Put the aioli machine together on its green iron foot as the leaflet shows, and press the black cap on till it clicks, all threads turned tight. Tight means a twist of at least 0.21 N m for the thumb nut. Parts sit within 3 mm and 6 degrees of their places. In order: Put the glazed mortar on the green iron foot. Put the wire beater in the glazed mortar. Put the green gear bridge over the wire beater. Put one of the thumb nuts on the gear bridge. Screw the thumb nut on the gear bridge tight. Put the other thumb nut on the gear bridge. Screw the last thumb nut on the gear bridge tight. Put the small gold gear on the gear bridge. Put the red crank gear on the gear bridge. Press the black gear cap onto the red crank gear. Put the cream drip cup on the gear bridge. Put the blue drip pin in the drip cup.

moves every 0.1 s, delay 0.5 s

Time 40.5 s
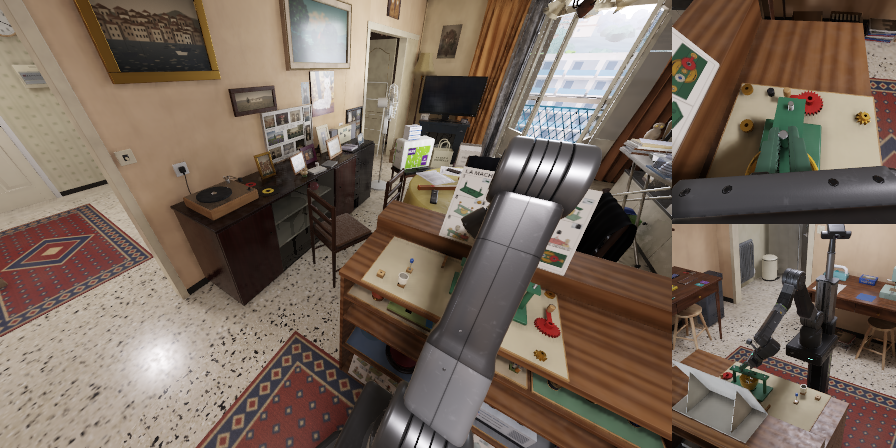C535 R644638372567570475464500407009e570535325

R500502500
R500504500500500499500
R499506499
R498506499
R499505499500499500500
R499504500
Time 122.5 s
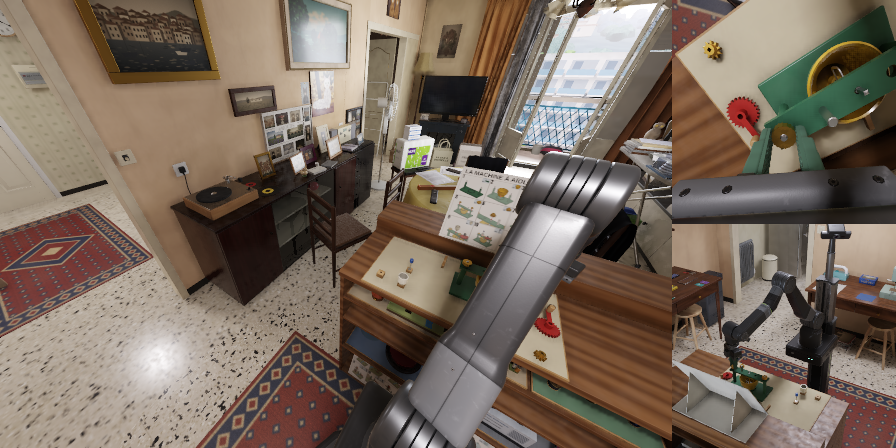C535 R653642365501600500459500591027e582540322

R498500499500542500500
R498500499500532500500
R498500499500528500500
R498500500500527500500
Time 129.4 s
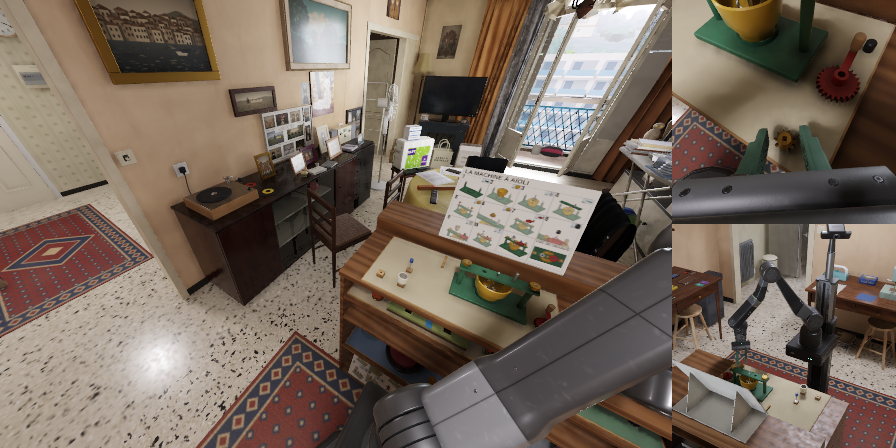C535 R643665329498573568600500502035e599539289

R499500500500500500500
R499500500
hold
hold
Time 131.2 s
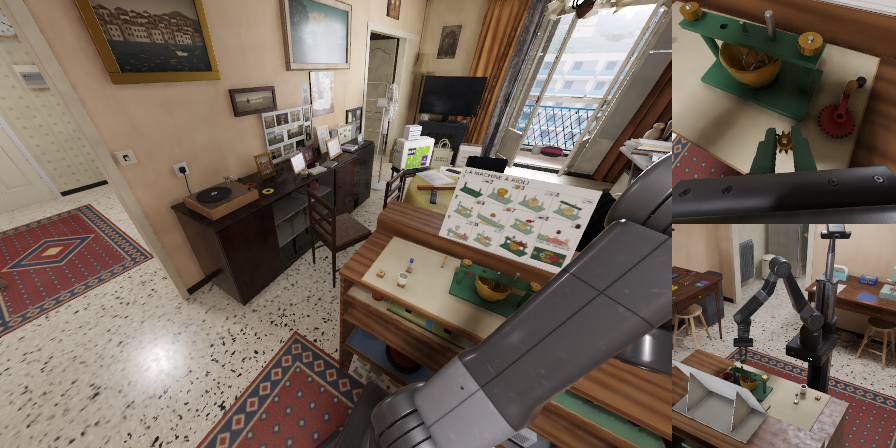C535 R640649344507574567600500490016e583529294

R490489540501508499500
R491501534500506499500
R495511521500505500500
R498514509
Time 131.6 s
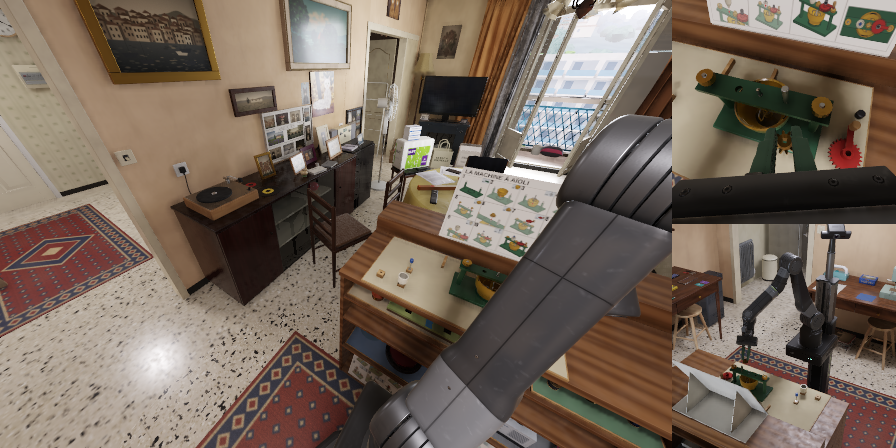C535 R637635361515574566598500478016e569523298

R499510501501502500500
hold
R499501499500500500500
hold
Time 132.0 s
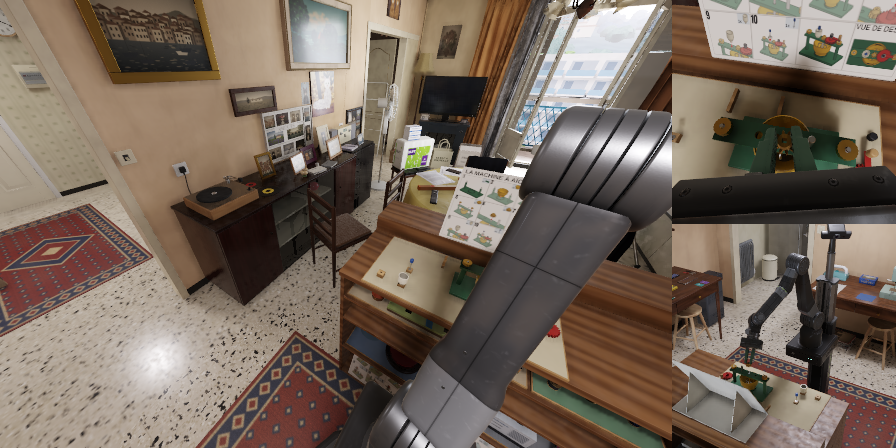C535 R634630378522574564595499468016e563523304

hold
R499503499
R500505498
R500506498
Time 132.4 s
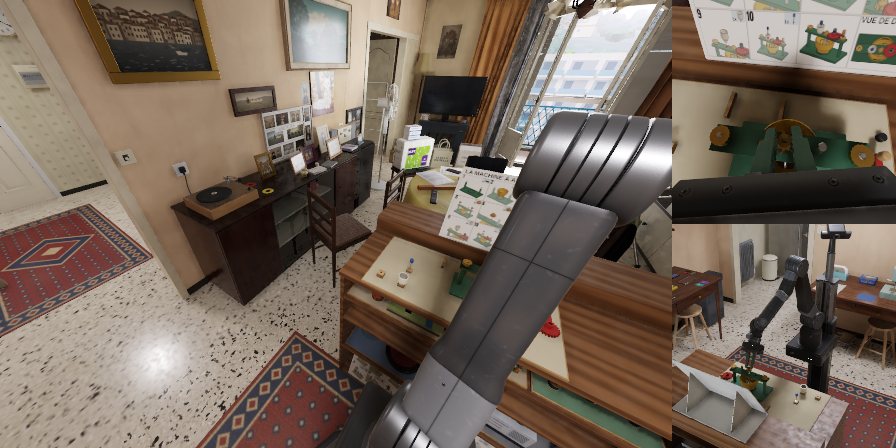C535 R633634381524573564593500464016e564524307

R500505499
R499505500
R499506499
R499506499
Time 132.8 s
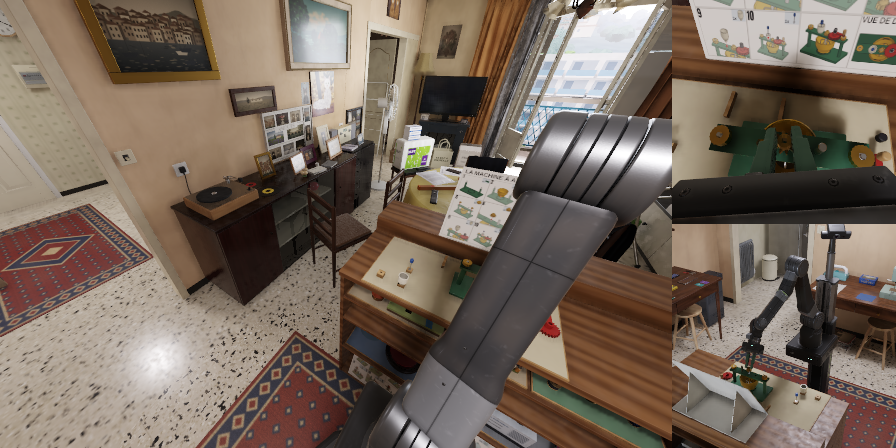C535 R633634381524573563594500465016e565524307

R499506499
R499505499
R499505499
hold
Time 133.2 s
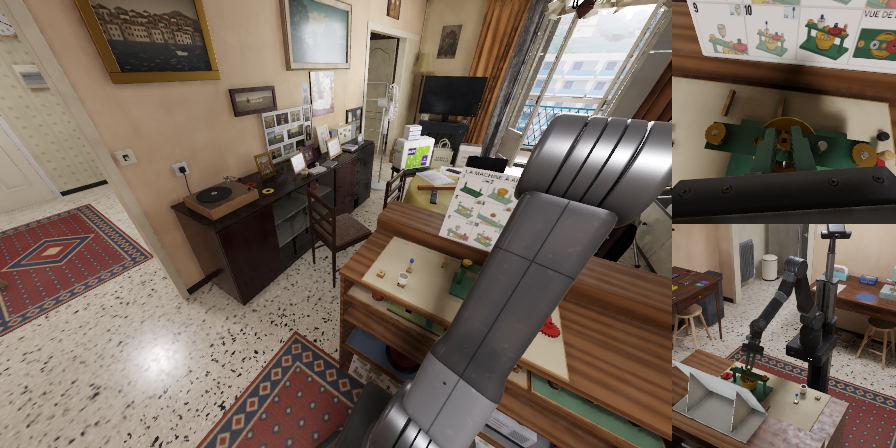C535 R634636380524573563594500465016e566525308

hold
R499502499500500500511
hold
hold
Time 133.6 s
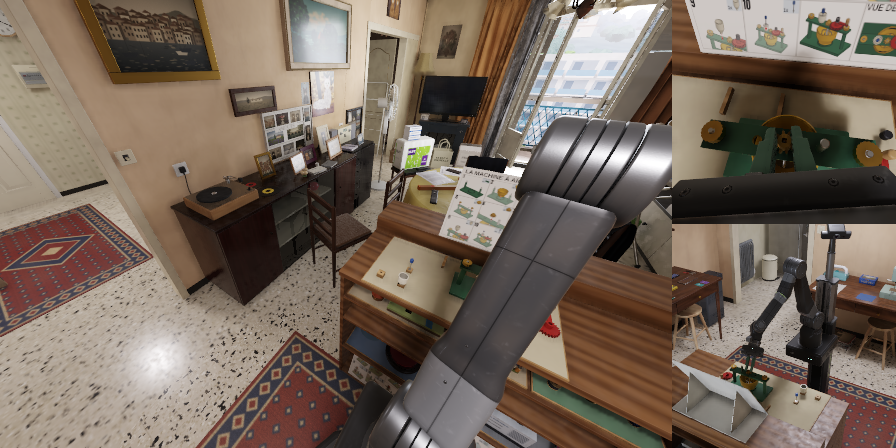C535 R634638380524573563593500464016e567526309

hold
hold
hold
R498490496
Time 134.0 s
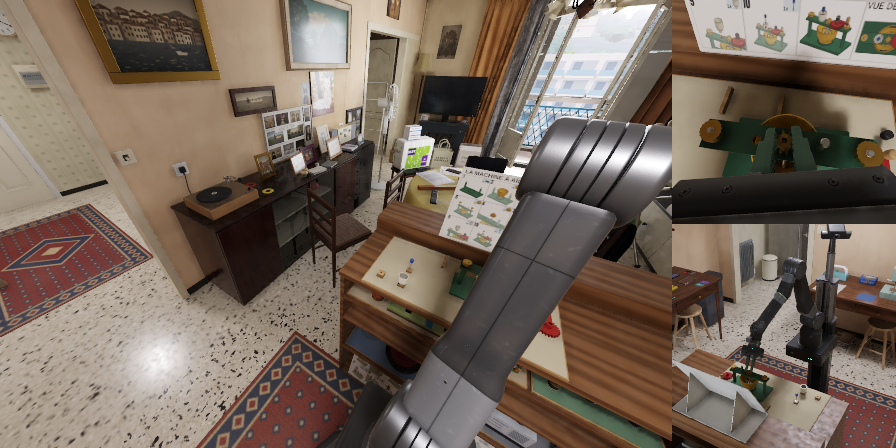C535 R634639380524573564594500465016e567526309

R498481492
R504474483
R513475476500500500509
R524489467501500500500
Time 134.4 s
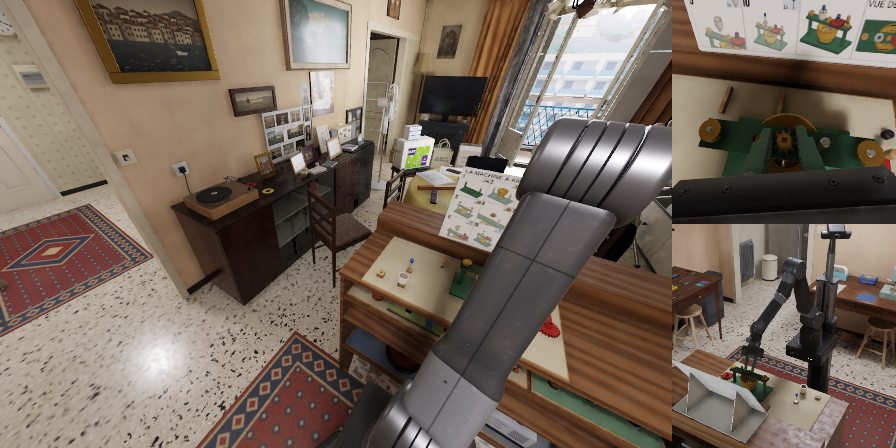C535 R634639380524573564594500465027e568526309

R530508462
R533521461501500499500
R531527463501500499500
R529531465
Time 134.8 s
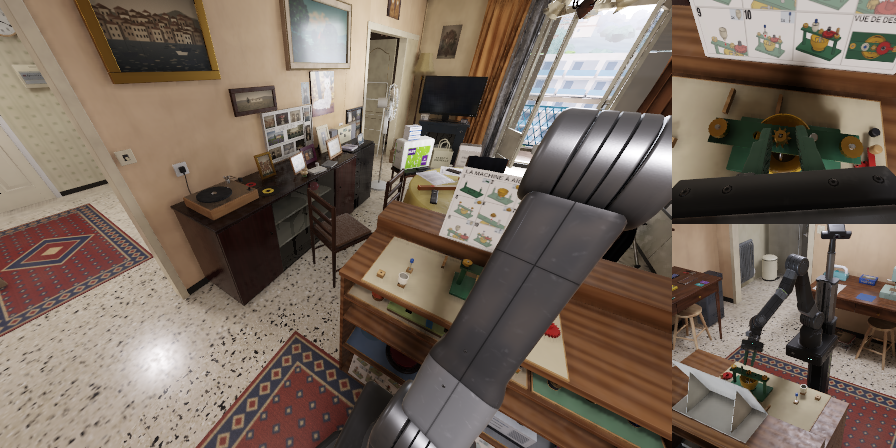C535 R635631375524573564593500465027e564523304

R528533467501500500500
R525534471
R520533476
R512527484501500499500
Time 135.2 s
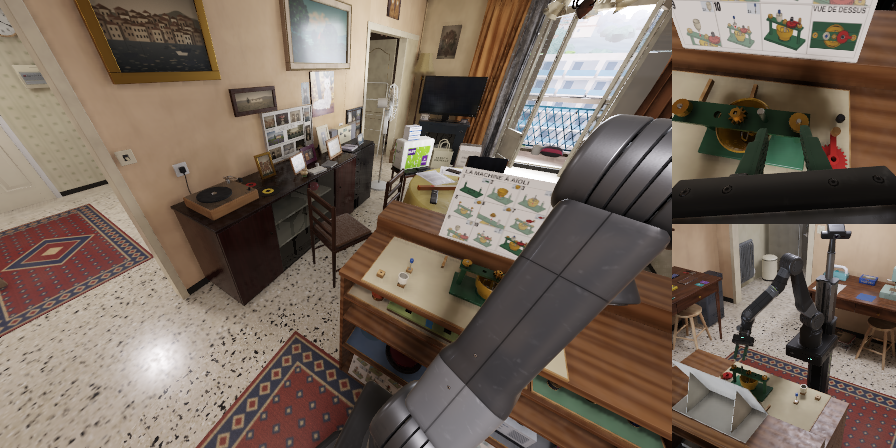C535 R647634360525572565594500465036e570524299

R506520491
R501511496
hold
hold
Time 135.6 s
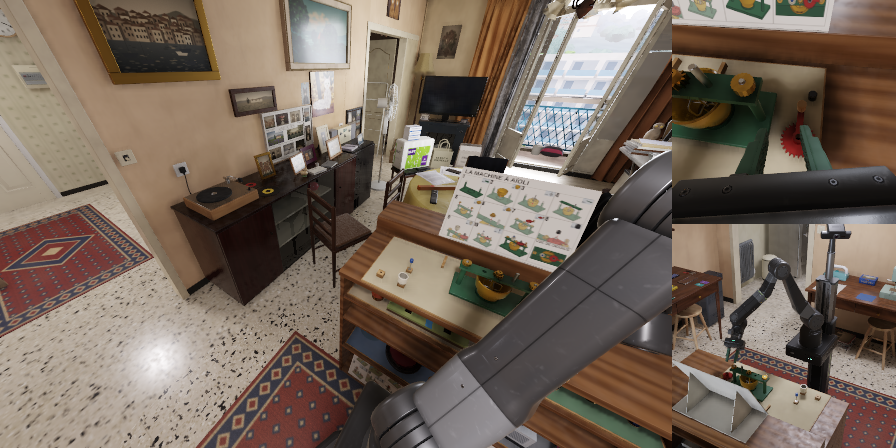C535 R659648346524571566594500465036e586532296

hold
R500505503
R501510506
R502513509
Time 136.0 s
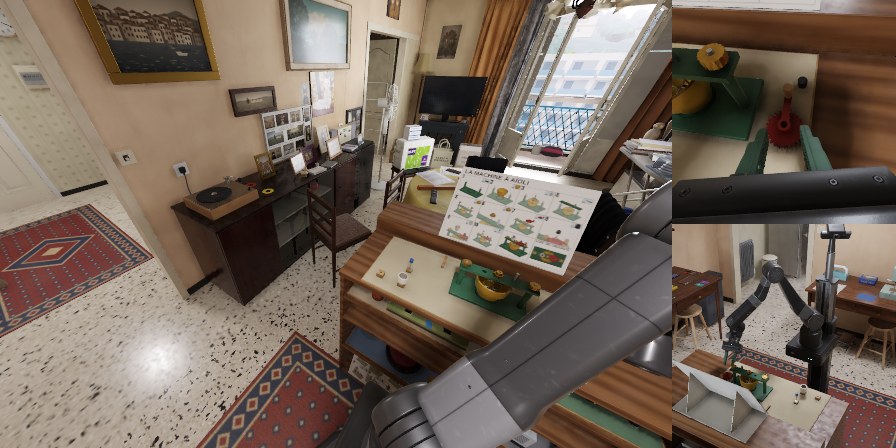C535 R662656343525571566594500465036e594537295

R502513510
R502513510
R502513509
R502511507
R501509506
